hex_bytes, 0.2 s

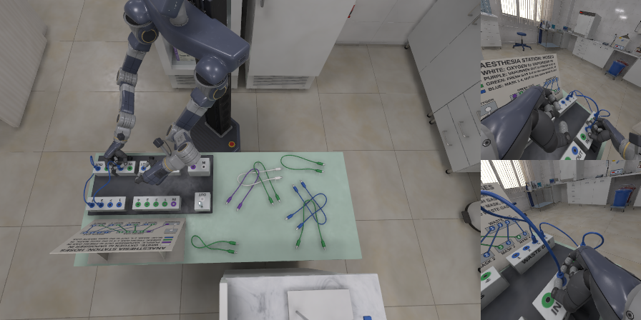R -526 1152 388, 24 73 -64, -93 -2 -36, 3, tips 20 33 107, 19 57 107, 7 45 63, -10 43 56, -22 42 51. L -352 962 321, -68 64 36, 47 0 88, 14, tips 18 -27 107, 18 -67 108, 6 -44 74, -10 -40 66, -22 -39 59. Base. Camera 1963, 4 93 36, 100 -4 0

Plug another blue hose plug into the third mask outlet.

81C8007E2800800800FFF8087498787D68BB8908008008008008008008008008008018047FE800800800DC6800800800800800800800800800800800800800800800800800800
